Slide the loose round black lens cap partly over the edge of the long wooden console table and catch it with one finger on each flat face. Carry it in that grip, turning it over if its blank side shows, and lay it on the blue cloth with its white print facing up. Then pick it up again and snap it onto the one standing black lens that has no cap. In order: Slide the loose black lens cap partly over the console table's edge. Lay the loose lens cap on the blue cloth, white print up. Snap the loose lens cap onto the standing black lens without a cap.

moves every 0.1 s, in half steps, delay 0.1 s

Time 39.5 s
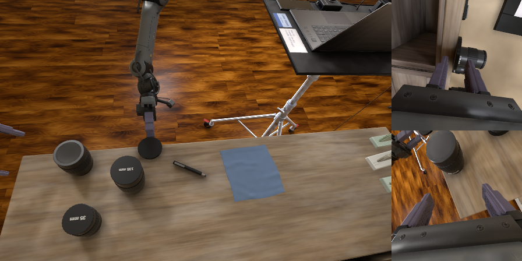C559 R396637309562577510491520402094e305561354 L477664345514500401500400500034e473601460

L502498463
L504496455
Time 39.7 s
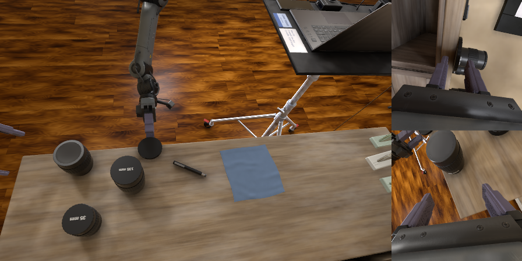C559 R396637309562577511491520402094e305561354 L478665342515500401500400500034e472601458

L506500461
L504500478
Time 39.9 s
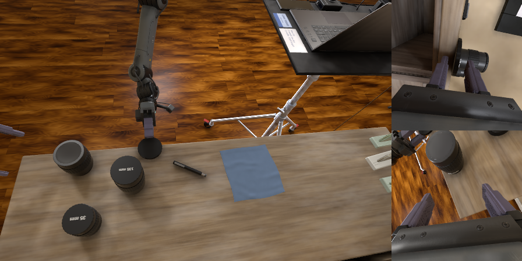C559 R396637309562577510491520402094e305561354 L478664337515500401500400500034e472602455

L501500494
hold
